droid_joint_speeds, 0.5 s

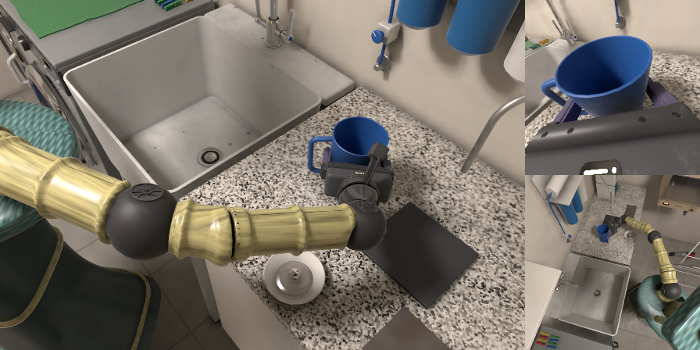R joints 26 88 66 48 4 63 -99, 739 137 399, 7 94 -34, 100 -8 0, 99. Torso joints 693. Camera 610 -414 1005, -6 63 -78, 100 9 -1

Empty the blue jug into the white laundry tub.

[0.02, -0.04, 0.00, 0.06, 0.01, -0.03, 0.02, 0.19, 0.000]
